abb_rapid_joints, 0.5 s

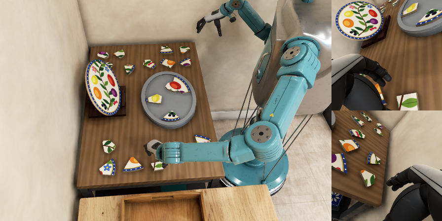R joints 2 7 11 134 13 -94 -3, 399 -290 118, 0 0 -100, 100 0 0, 96, tips 15 -12 123, 21 106 124, 4 106 125. L joints 49 75 -66 75 118 -39 -56, 465 489 69, -1 0 -100, -83 55 0, 62, tips 15 -8 125, 24 -85 125, 7 -86 126. Torso joints 333. Base. Camera 300 1051 1107, 15 -61 -78, -97 -26 2
T_ROB_R: MoveAbsJ [2.0,7.3,11.2,133.6,13.0,-93.6,-3.2], vmax, fine, tool0;
T_ROB_R: g_MoveTo 96.0;
T_ROB_R: Set_thumb [15.1,-12.1,123.1];
T_ROB_R: Set_index [21.2,105.7,124.2];
T_ROB_R: Set_middle [4.1,106.4,125.3];
T_ROB_L: MoveAbsJ [48.5,74.9,-66.4,75.0,117.9,-38.7,-56.2], vmax, fine, tool0;
T_ROB_L: g_MoveTo 61.8;
T_ROB_L: Set_thumb [15.1,-8.4,124.8];
T_ROB_L: Set_index [24.2,-84.8,125.5];
T_ROB_L: Set_middle [6.7,-85.6,125.7];
Set_torso [333.5];
Set_base [0.0,0.0,0.0];

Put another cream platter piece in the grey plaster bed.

T_ROB_R: Set_thumb [15.0,-12.0,123.1];
T_ROB_R: Set_index [21.2,105.6,124.3];
T_ROB_R: Set_middle [4.0,106.3,125.3];
T_ROB_L: MoveAbsJ [51.2,61.7,-60.9,50.9,122.0,-64.5,-92.2], vmax, fine, tool0;
T_ROB_L: g_MoveTo 62.2;
T_ROB_L: Set_thumb [15.2,-8.1,124.8];
T_ROB_L: Set_index [24.2,-85.1,125.5];
T_ROB_L: Set_middle [6.7,-85.8,125.8];
Set_base [0.2,0.0,0.0];
